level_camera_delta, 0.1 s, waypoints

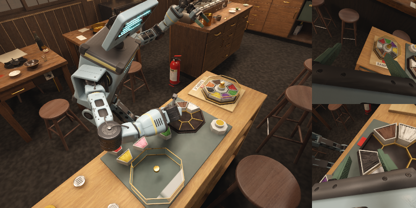R 55 760 759, 0 64 77, 100 1 0, 68. L 339 474 1360, 70 57 -43, -51 -1 -86, 110. Base. Camera 855, -3 68 73, 100 4 0

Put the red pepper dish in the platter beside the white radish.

R480498485502497500508 L499499499500500500500 B500500500
